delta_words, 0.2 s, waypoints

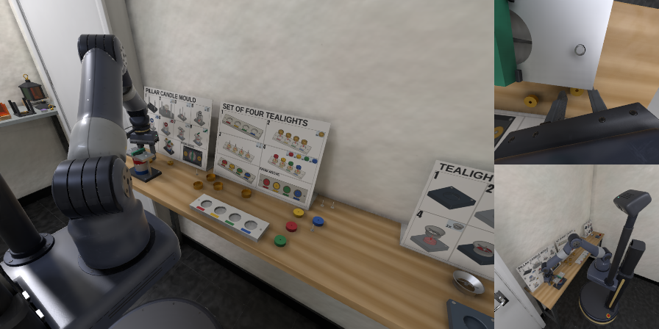R -440 504 910, 1 100 -1, -99 1 13, 40. Base. Camera 535, 1 51 86, 100 -1 0

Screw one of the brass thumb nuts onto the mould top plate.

R left 1 down 16 cw 1 B500500500
